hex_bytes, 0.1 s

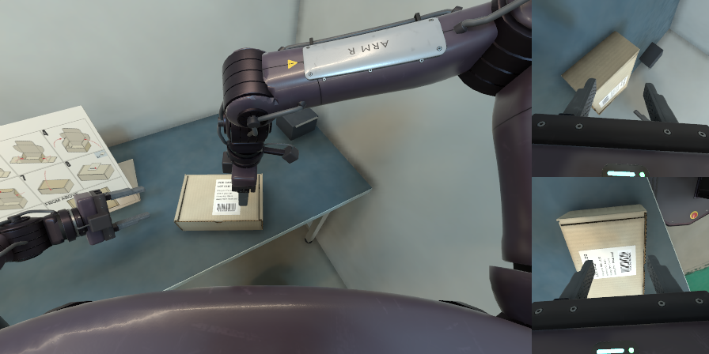R -52 445 267, -11 99 0, 1 0 -100, 70. L -319 495 249, 67 46 59, -1 -78 62, 63. Base. Head 0 56. Camera 1413, 0 83 56, 100 0 0

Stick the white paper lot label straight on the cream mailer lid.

8B082374E8008008005E17FB8028038008008005D4800800800800800
